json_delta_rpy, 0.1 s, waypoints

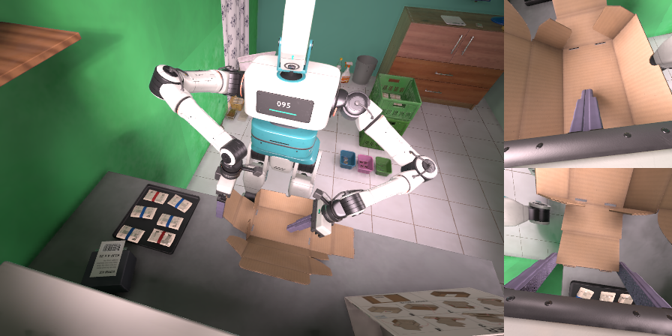R 434 -121 100, 1 -16 -99, 100 7 0, 122. L 425 132 20, 10 -61 -79, -99 -8 -7, 0. Base. Camera 906 125 878, -63 -20 -75, -32 95 2

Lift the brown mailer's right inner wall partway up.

{"right": {"position": {"x": 2.0, "y": -17.7, "z": -2.9}, "rotation": {"roll": -0.1, "pitch": 0.1, "yaw": 0.0}, "grip": 0.94}, "left": {"position": {"x": -26.7, "y": 23.8, "z": 52.0}, "rotation": {"roll": 4.9, "pitch": 1.3, "yaw": 0.9}}, "base": {"forward": 0.0, "left": 0.1, "turn_left": 0.0}}
